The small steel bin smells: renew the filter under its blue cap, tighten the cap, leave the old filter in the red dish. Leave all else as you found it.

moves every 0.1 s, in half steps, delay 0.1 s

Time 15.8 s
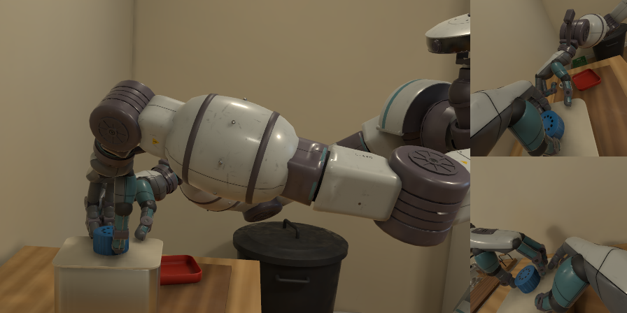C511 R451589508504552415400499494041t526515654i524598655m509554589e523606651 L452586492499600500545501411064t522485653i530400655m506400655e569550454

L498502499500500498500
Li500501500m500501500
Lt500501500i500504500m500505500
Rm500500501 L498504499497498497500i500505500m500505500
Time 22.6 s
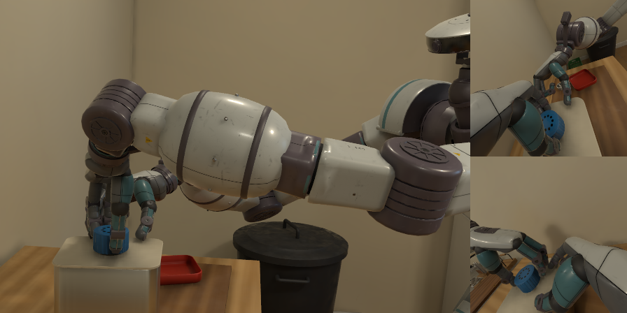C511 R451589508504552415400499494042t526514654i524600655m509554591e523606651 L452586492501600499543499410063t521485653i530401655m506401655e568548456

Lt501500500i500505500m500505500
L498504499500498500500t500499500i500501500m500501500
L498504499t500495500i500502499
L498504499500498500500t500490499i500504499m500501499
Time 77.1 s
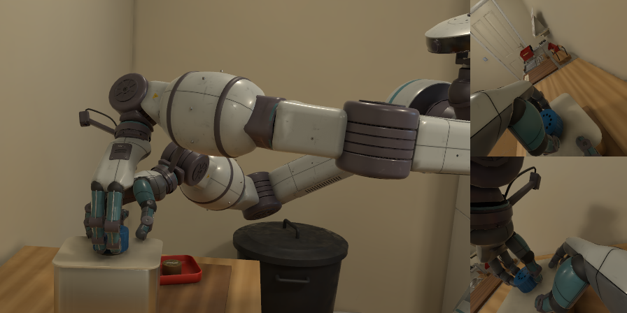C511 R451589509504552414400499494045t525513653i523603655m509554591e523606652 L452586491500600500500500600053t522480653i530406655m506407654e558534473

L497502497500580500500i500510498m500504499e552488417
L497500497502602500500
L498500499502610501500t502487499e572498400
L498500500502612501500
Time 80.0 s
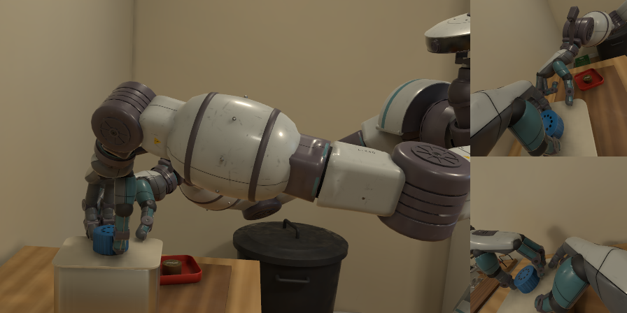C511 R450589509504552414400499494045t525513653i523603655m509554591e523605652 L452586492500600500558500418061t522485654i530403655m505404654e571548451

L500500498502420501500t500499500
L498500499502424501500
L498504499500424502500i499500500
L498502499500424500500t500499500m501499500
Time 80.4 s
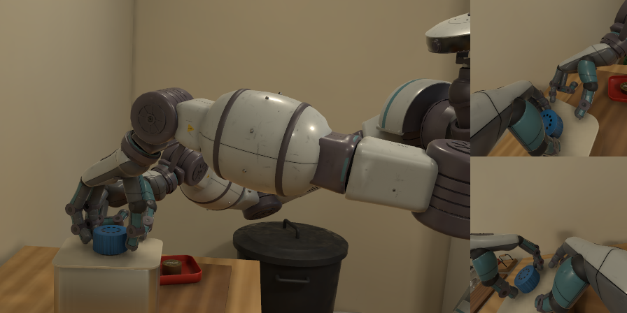C511 R451589509504552414400499494045t525513653i523603655m509554591e523605652 L452586492501600500593499462064t522485654i530401655m505401654e580544441

L498502500500424500500
L498502499500420500500
L498502499498414500500
L498502499498408500500
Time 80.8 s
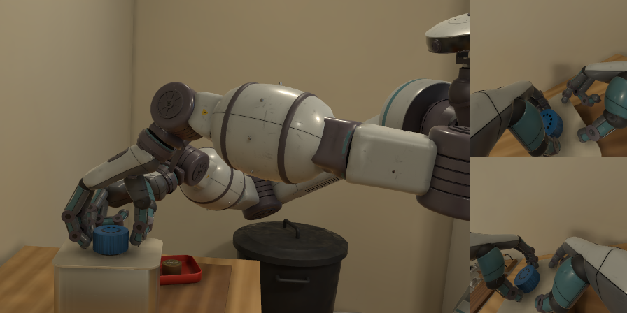C511 R451589509504552415400499494045t525513653i523603655m509554591e523605652 L452586491501600501598499518064t522484654i529401655m506400654e581539441

L498500499498400500500e446470558
L498502499498390499500
L498500499498386499500
L498504500497388497500e425494605
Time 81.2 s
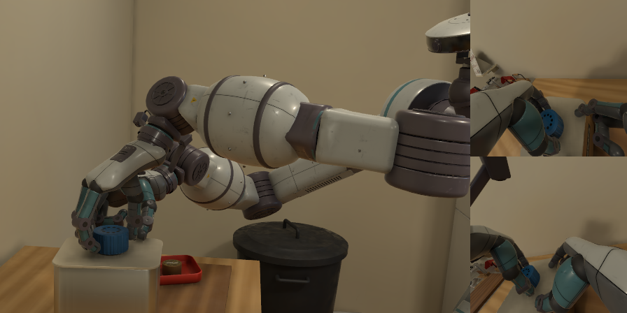C511 R451589509504552415400499494045t525513653i523603655m509554591e523605652 L452586491499600502561499579063t522484654i529401655m506400654e572534451

L498502500497398497500
L498500500497418497500e443492594
L500502500497454497500
hold
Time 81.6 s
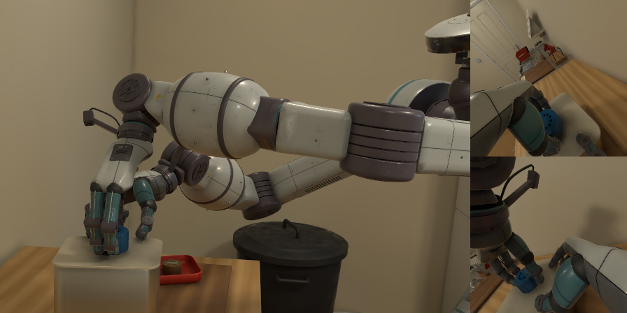C511 R451589509504552414400499494045t525513653i523603655m509554591e523605652 L452586491499600501501499600063t522484654i529401655m506400654e559534470

L500502498498498499500
hold
L498502499
Lt500498500i500502500m500502500
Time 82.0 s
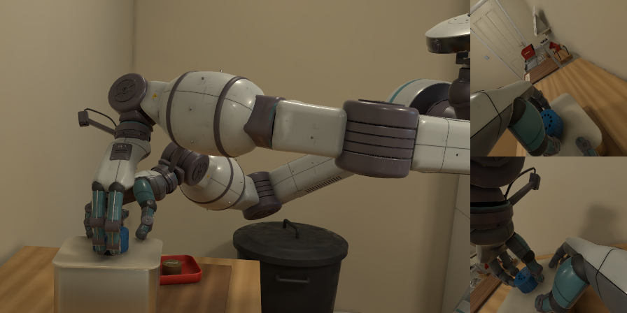C511 R451589509504552415400499494045t525513653i523603655m509554591e523605652 L452586491500600500498500600063t522484654i529401655m506400654e557534473

Lt500495500i500505500m500505500
L500502498500502500500
Lt499496499i500505500m500505500
L498502499500502500500t499501499i500505500m500505500
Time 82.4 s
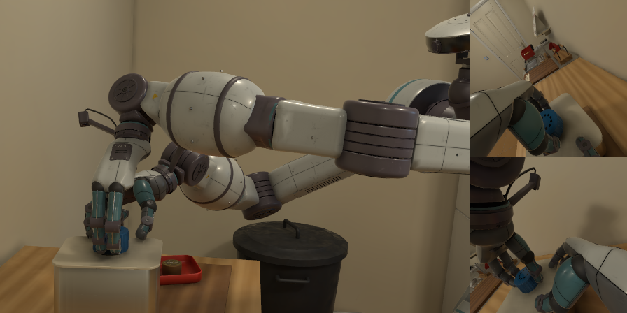C511 R451589509504552414400499494045t525513653i523603655m509554591e523605652 L452586491500600500499500600056t522481654i529405655m506405654e557534473

Li501500500m500505500
L498502499500502500500t500501500i500499500m500505500
Lt500497500i500502500m499500500
L498502499502512500500t501486499i500509499m500502499
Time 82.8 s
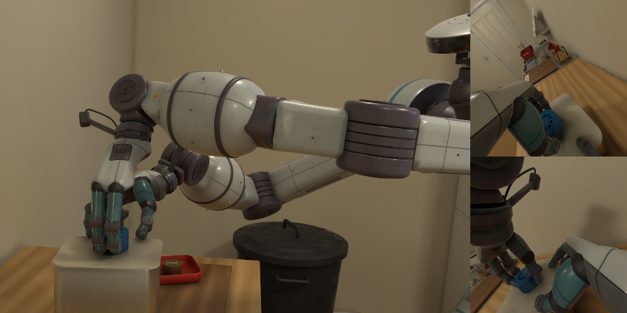C511 R451589509504552415400499494045t525513653i523603655m509554591e523605652 L452586491500600500500500600055t521483653i530405655m506409655e558534472

L498502499502542500500t502475496i500516497m500506498e526492455
L498502499500574500500t502471495i500519496m500509498
L498502499500594500500m500509498e557490412
L498502499500602500500t502471494i499520496m501510497
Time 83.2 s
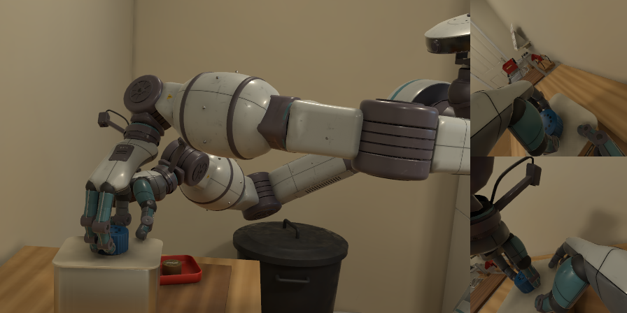C511 R451589509504552414400499494045t525513653i523603655m509554591e523606652 L452586491501600500535500594050t521480653i530408655m505410654e562532465

L498502499502606501500e570506409
L498502499502604501500
L498502500502598501500e558524434
L498502500502594501500e544512452
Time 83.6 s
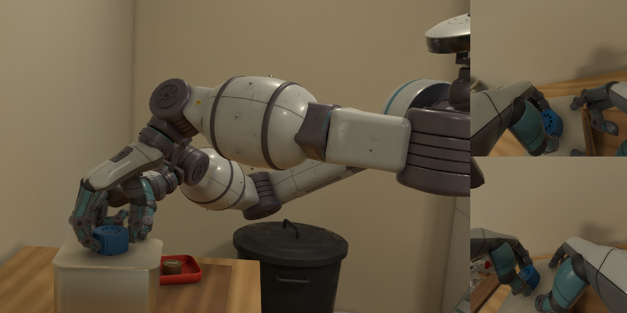C511 R451589509504552415400499494045t525513653i523603655m509554591e523605652 L452586491501600499589499546050t522480653i530408655m506410654e575533448

L498502500502588501500
L498502500502580501500
L498502499502564501500e508526490
L498502499502548501500
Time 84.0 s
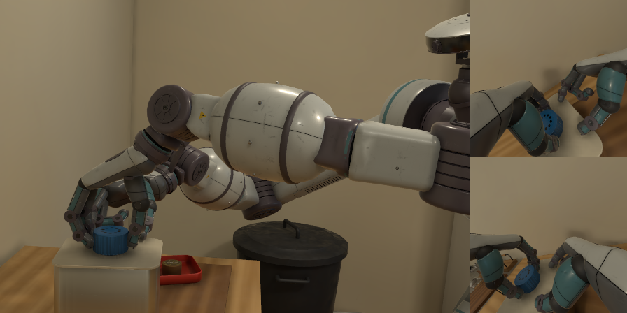C511 R451589509504552415400499494045t525513653i523603655m509554591e523606652 L452586492500600499599499488050t521480653i530408655m506410654e581537440

L498502499502538500500
L498502499502536500500
L498502500502536500500
L498502500500536500500
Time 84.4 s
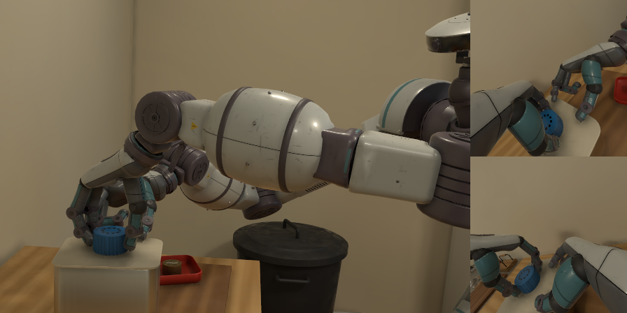C511 R451589509504552414400499494045t525513653i523603655m509554591e523605652 L452586492500600500592500460050t522479653i530408655m506410654e581541440

L498502500500536500500
L498502500500536500500e485510514
L498502499502536500500
L498502499500536500500
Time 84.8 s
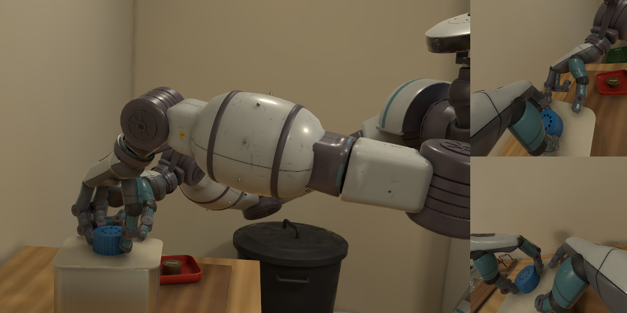C511 R451589509504552415400499494045t525513653i523603655m509554591e523605652 L452587492500600500579500438050t522479653i530408655m506410654e578545443

L498502500500536500500
L498502500500536500500
L498502500500536500500
L498502499500534500500
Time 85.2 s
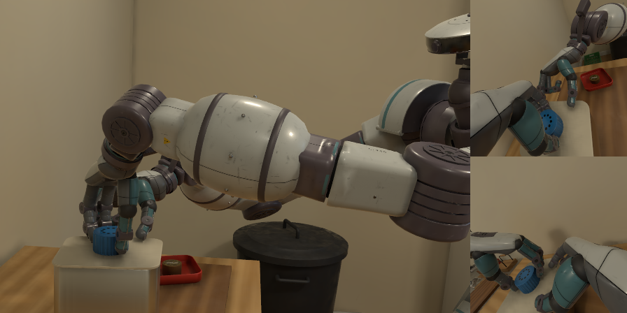C511 R451589509504552415400499494045t525513653i523603655m509554591e523606652 L452587492500600500560500420050t522479653i530408655m506410654e574547447

L498502500500534500500
L498502500500536498500e469490541
L498502500500536498500
L498502500500536500500
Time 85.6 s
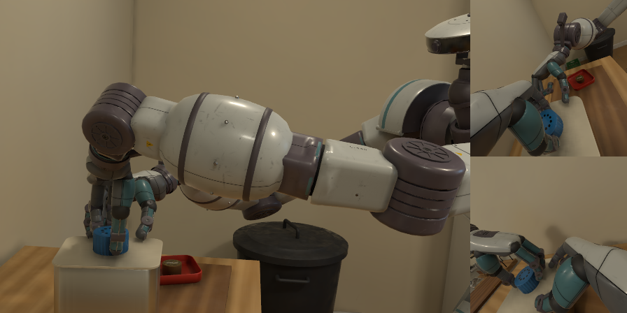C511 R451589509504552415400499494045t525513653i523603655m509554591e523606652 L452587492500600500538500407050t521480653i530408655m506410654e568547454

L498502499500536500500
L498502499500534498500
L498502500498522499500
hold
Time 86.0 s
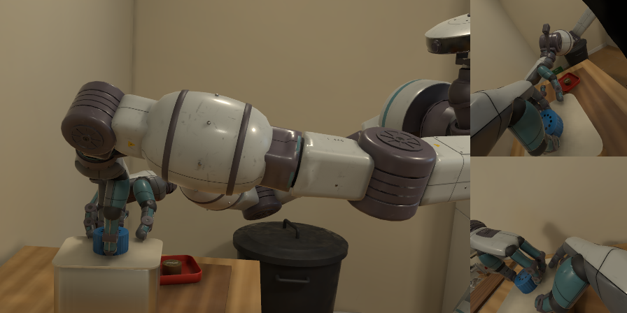C511 R451589509504552415400499494045t525513653i523603655m509554591e523606652 L452587492500600501514501401050t522480653i530408655m506410654e561545465

L498502499
hold
L498502499500500500500
Lt500476496i499516497m500507498
Lt500491499i500506499m500503499
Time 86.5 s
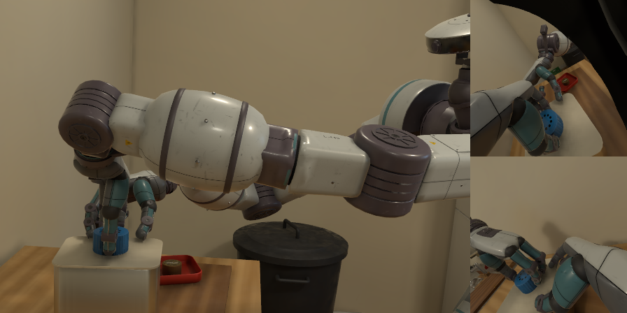C511 R451589509504552414400499494045t525513653i523603655m509554591e523606652 L452587492500600500512500401050t522480653i530408655m506410654e560545467

L498502499500498500500t500501500i500499500m501500500
Lm500499500
L498502499500498500500
Lt500501500i500499500m500499500
L498502499500494500500t500502500i500498500m500498500
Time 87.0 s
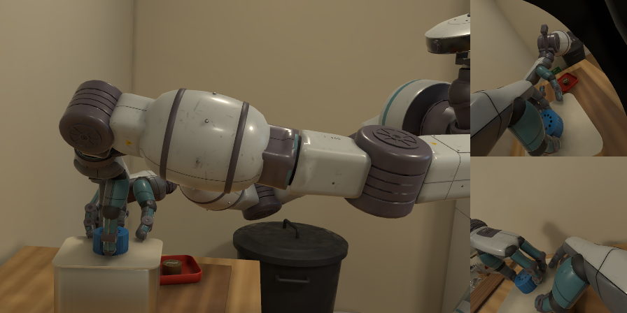C511 R451589509504552414400499494045t525513653i523603655m509554591e523606652 L452587492500600500513500401054t522482653i530406655m506408654e560545466

L498502499500468500500t500505500i500493500m500492500
L499502496502436500500i500494500e562510409
L501502496502420500500t500501500i500497500e576494399
L501500498502416501500t500498500
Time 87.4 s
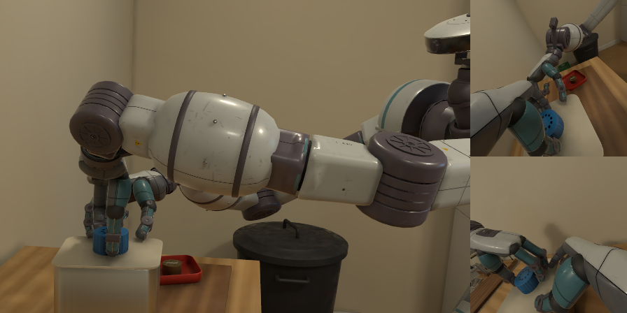C511 R450589509504552414400499494045t525513653i523603655m509554591e523606652 L452587492501600499535499406065t522486653i530400655m506401654e566546457

L500500502502418501500
L498502500502420501500e551472446
L498500499501424504500
L498500499501426504500
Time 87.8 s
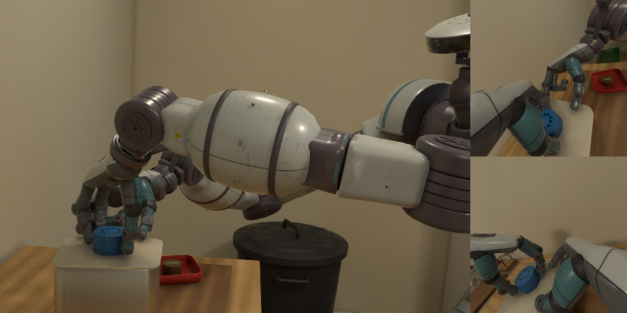C511 R451589509504552414400499494045t525513653i523603655m509554591e523605652 L452587491502600500581498441064t522484653i530400655m506400654e578542443

L498500500500426502500e519450487
L498500500500426500500e505434503
L498502499500424500500
L498502499500420500500
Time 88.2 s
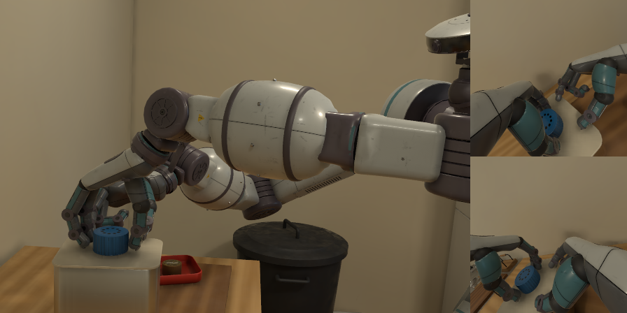C511 R451589509504552414400499494045t525513653i523603655m509554591e523606652 L452587491501600500600499490064t522484653i530400655m506400654e582532440

L498502499498416500500e472462536
L496500499498408500500
L496500501498398500500e445470569
L496502501498390499500
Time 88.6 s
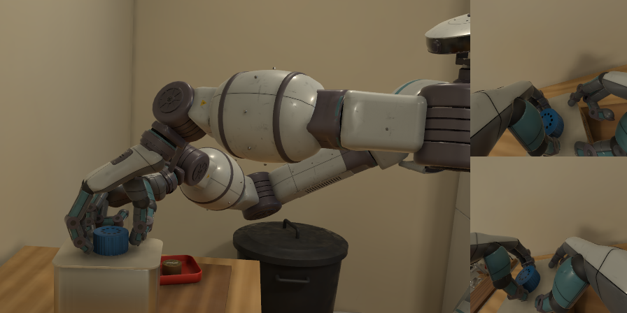C511 R451589509504552415400499494045t525513653i523603655m509554591e523606652 L452587491500600501588499548064t522484653i530400655m506400654e577524446

L496502499497388497500e424492601
L498504500497394497500
L498502500497404497500e435510603
L500502500497430497500
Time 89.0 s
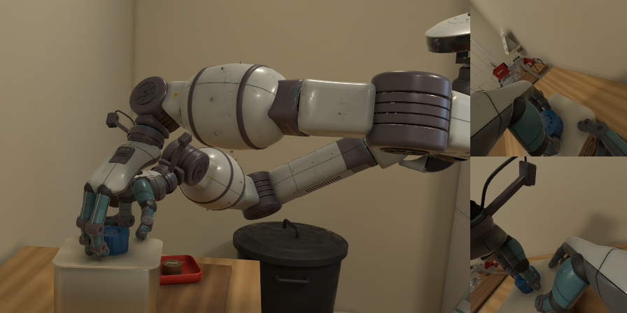C511 R451589509504552414400499494045t525513653i523603655m509554591e523605652 L452587491499600502529499596064t522484653i530400655m506400654e564523464

L500500500498466499500
L500500498498490499500
hold
L498502500
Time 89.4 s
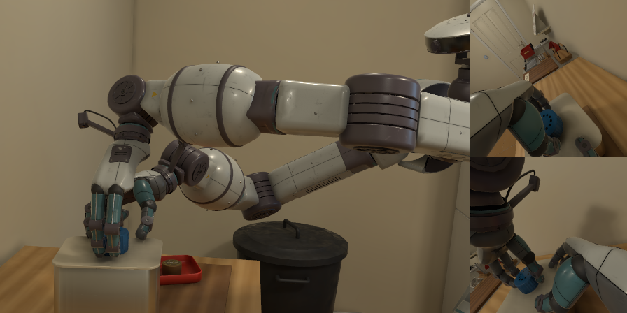C511 R451589509504552414400499494045t525513653i523603655m509554591e523606652 L452587491500600501498499600064t522484653i530400655m506400654e558525474

Lt499496500i500503500m500503500
L498502500500502500500t499495500i500505500m500505500
L498502499t500495500i500505500m500505500
L497502497500502500500t500501500i500506500m500505500
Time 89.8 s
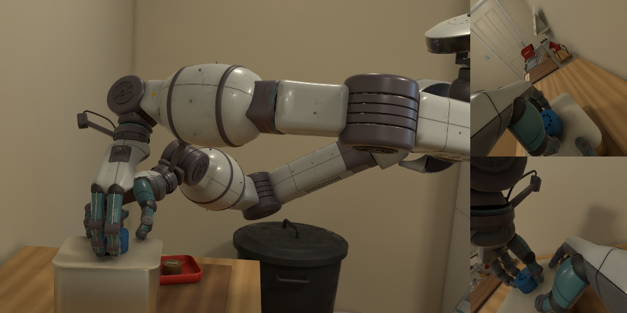C511 R451589509504552414400499494045t525513653i523603655m509554591e523606652 L452587491500600500498500600059t521482653i530402655m506403654e558525475

Li500506500m500505500
L498502499500502500500i500506500m500505500
Li500501500m500505500
L498502500500502500500t500494500i500504499m500501500
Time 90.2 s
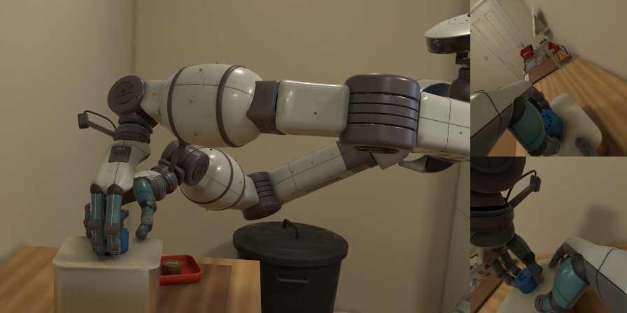C511 R451589509504552415400499494045t525513653i523603655m509554591e523606652 L452587491500600500499500600054t521483653i530408655m506409655e558525474

L498502500500508500500t501482498i499511498m500503499
L498502500500520500500t502472495i499517496m500507497
L498502500500530500500t502471494i499519495m500509497
L498500499500536500500t502470494i500522495m501511497
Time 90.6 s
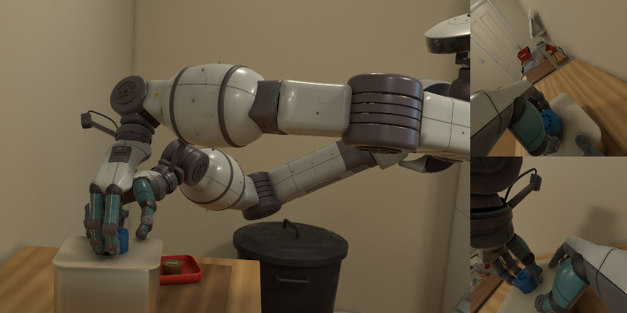C511 R451589509504552414400499494045t525513653i523603655m509554591e523606652 L452587491500600500506500600051t521480653i530409655m505409654e559524472

L498500499500538500500t502471494e522486464
L498500499500538500500
L498500500500538500500
L498500499502538500500
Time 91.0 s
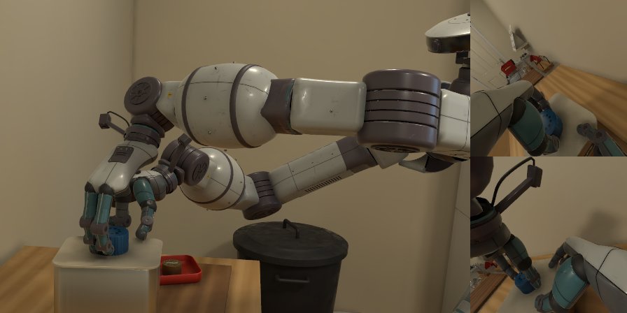C511 R451589509504552415400499494045t525513653i523603655m509554591e523605652 L452587491500600500532500595050t521480653i531410655m506410654e564522465

L498500499502538500500
L498500500500538500500e528498464
L498500500500538502500
L498500500500538502500
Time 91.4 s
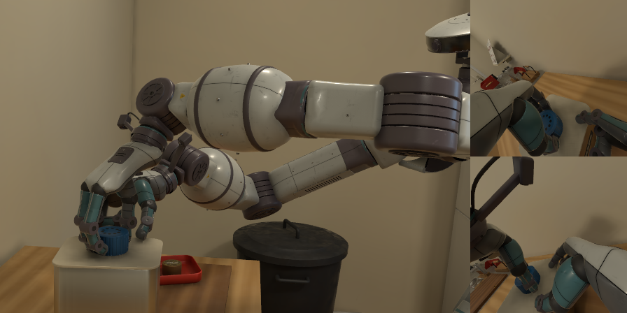C511 R451589509504552414400499494045t525513653i523603655m509554591e523605652 L451587491501600500557500582050t521481653i531410655m506410654e568522458

L498500500502538500500e522500466
L498500500502538500500
L498500500500538500500
L500500500500538502500
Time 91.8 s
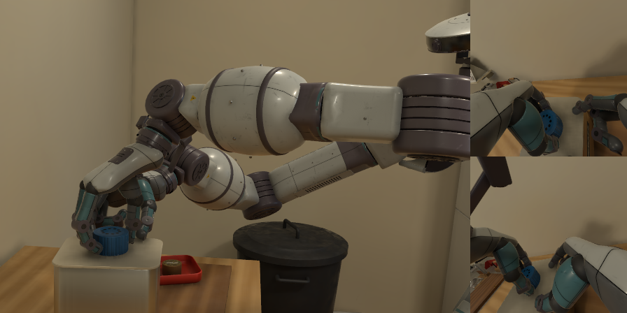C511 R451589509504552414400499494045t525513653i523603655m509554591e523605652 L451587491501600500577499564050t521481653i531410655m506410654e573523451

L500500500500538502500e524506471
L498500500502538500500
L498500500502538500500
L498500500500538500500
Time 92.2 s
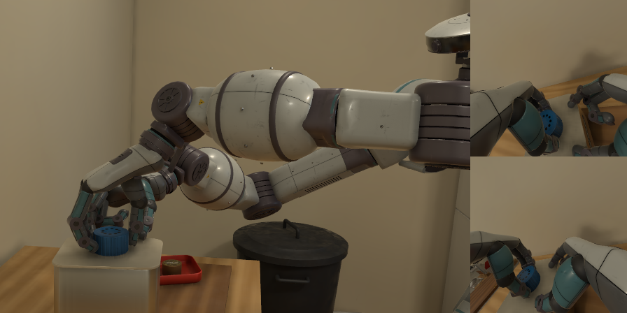C511 R451589509504552414400499494045t525513653i523603655m509554591e523605652 L451587491500600500591500540050t521481653i531410655m506410654e577524446

L500500500500538502500
L500500500500538500500e515508484
L500500500502538500500
L498500500502538500500
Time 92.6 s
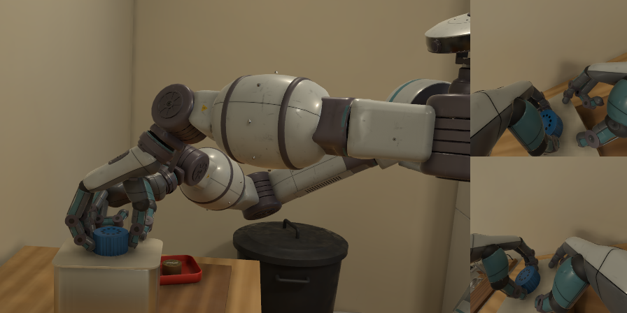C511 R451589509504552415400499494045t525513653i523603655m509554591e523605652 L451587492500600499599500514050t522480653i531410655m506410654e581527442

L500500500502540500500
L500500500500540500500
L500500500500540502500
L500500502500540500500e500520498
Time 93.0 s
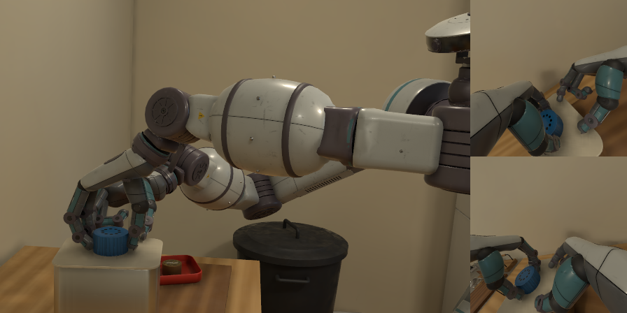C511 R450589509504552415400499494045t525513653i523603655m509554591e523605652 L451587491500600500599500487050t525481653i530410655m506411654e582531440

L501500504502540500500t494470494
L501500506502542500500
L500500502500538500500t489471494m501508498
R500502500500500500500 L500502500500494500500t486471494
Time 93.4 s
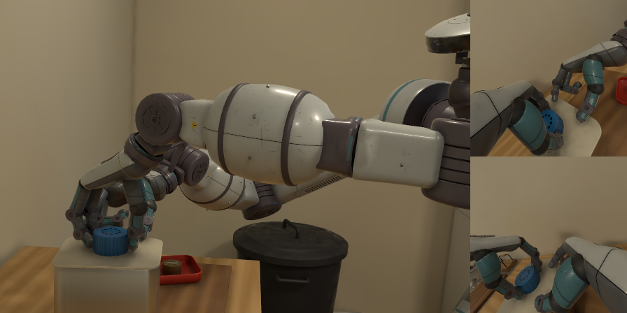C511 R450589509504552414400499494045t525513653i523603655m509554591e523605652 L451587491500600500593500462049t532479653i529409655m505412654e581536440

Lt485471494
R498502500 Lt486471493i499520495
L496502493
hold
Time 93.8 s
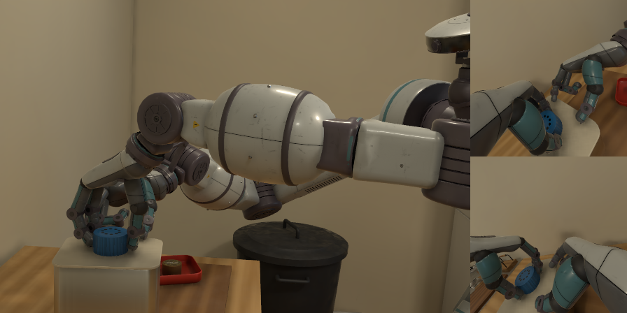C511 R451589509504551414400499495047t524512653i522605655m509554591e523606653 L452587492500600500594500466049t527480654i531411655m505411654e582536440

L500502498500500500500t488470493
hold
hold
Lt488470493i500519495m502510497
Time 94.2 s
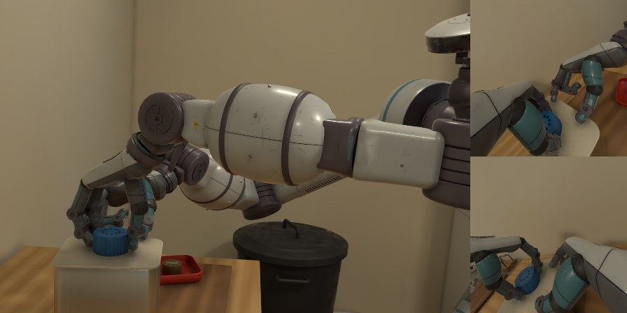C511 R450589509504551414400499494048t524511653i522605655m509554591e523605652 L452587493500600500594501467049t526480654i530411655m505411654e582536440

L500502498500500500500
hold
Lt487470493
hold
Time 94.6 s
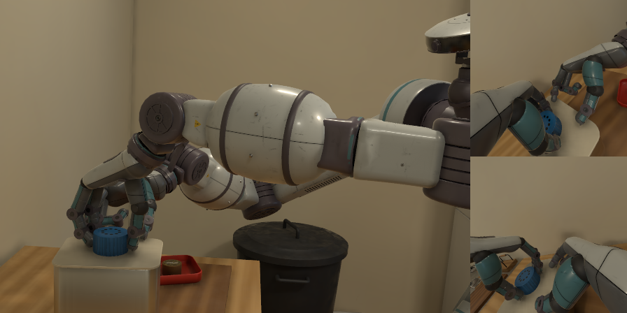C511 R450589509504551414400499494048t524511653i522605655m509554591e523605652 L452587493499600500595501468049t525480654i531411655m505410654e582535440

L500502498500500500500
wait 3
Lt488471493
Rt498499500i500501500 L497502497500506500500t492484497i499510498m501506498
Rt498495500i500505500m500500501 L496502493500512498500t499498500i500501500m500501500
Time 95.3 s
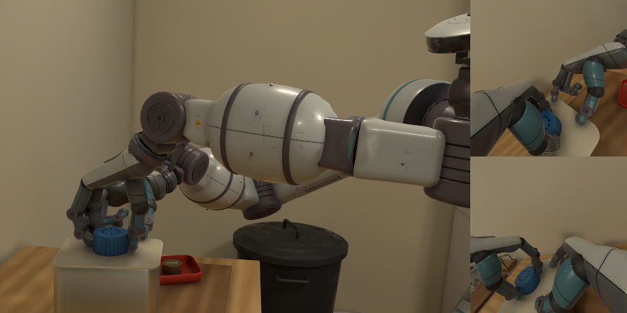C511 R450589509504551414400499494048t524511653i522605655m509554591e523605652 L452587493499600500595501470049t524480654i531412655m505410654e582535440

R500502498t498491500i500509500m500500502 L496502491500512498500t500501500i500499500m500499500
Rt497490500i499509500
Rt497491500i499506500 L498502492t497500500i500499500m500498500
Rt497493499 Li500499500m500498500
